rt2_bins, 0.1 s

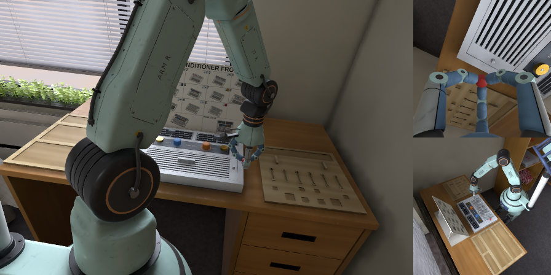R 303 -254 80, 0 -1 -100, 100 1 0, 15, tips 0 -17 132, 13 7 132, -14 7 132. Base. Camera -325 -175 562, 84 7 -54, 13 -99 7

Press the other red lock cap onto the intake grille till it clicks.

0 129 135 122 128 128 128 254 128 128 128 128 128 128 128 128 128 128 128 128
